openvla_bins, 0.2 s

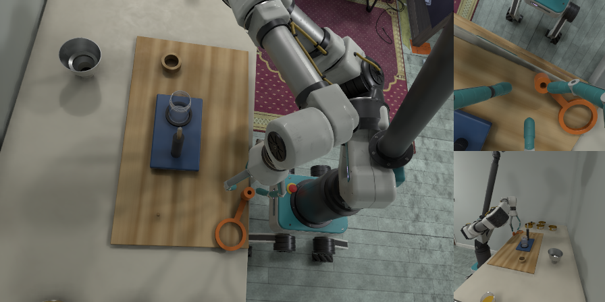R 48 70 771, -20 30 93, -12 94 -33, 54, tips 0 -33 200, 29 17 199, -29 17 200. Camera 817, 19 -31 -93

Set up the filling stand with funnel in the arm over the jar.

131 134 130 130 125 117 80 128 128 128 128 128 128 128 128 128
